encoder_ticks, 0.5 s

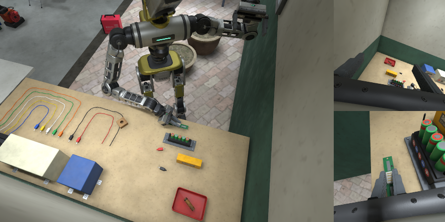R joints 15 26 -44 108 -139 51 -13, 420 0 35, 40 66 -64, 85 -53 -1, 15. L joints 20 71 52 132 -80 82 25, 330 314 537, 89 -41 -22, -40 -91 9, 110. Torso joints 462. Base. Camera 930 -175 1053, -51 11 -85, 24 97 -2
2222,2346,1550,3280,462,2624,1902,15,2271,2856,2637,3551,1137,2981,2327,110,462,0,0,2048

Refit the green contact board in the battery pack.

2351,2331,1610,3314,544,2778,1937,1,2270,2856,2636,3551,1136,2980,2327,110,462,0,0,2048
